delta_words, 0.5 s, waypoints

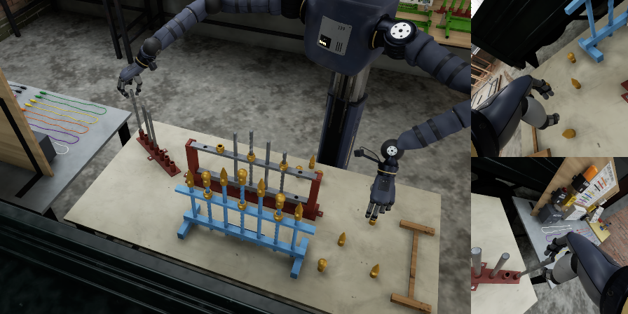R -447 989 1358, -8 100 -3, -94 -8 -32, 26, tips 15 26 124, 24 67 125, 7 68 125, -10 40 66, -21 39 59. L 456 1109 835, 0 100 0, 31 0 95, 40, tips 15 -19 124, 24 -74 125, 6 -74 125, -10 -40 66, -21 -39 59. Base. Camera 1252, -1 71 70, 100 1 0

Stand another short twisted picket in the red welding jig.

R up 1 tipaway 0 close 11t500507500i500495500m500494500r500499499l500500500 L right 0t500500500i500501500m500501500r500500500l500500500 B500500500
